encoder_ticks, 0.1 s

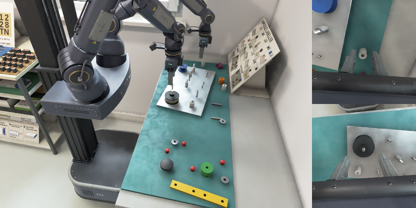R joints -31 40 1 106 -24 48 53, 398 -5 151, 0 1 -100, 4 100 1, 61. L joints 9 47 -16 77 -10 51 -13, 538 371 84, -1 -1 -100, 0 100 -1, 33. Torso joints 531. Base. Camera 461 -833 714, -12 74 -66, 99 16 0
1699,2501,2064,3249,1776,2590,2645,61,2148,2580,1870,2929,1939,2631,1899,33,531,0,0,2048

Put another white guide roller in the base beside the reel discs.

1766,2403,2049,3329,1767,2591,2570,61,2155,2633,1876,2875,1944,2628,1903,33,531,0,0,2048
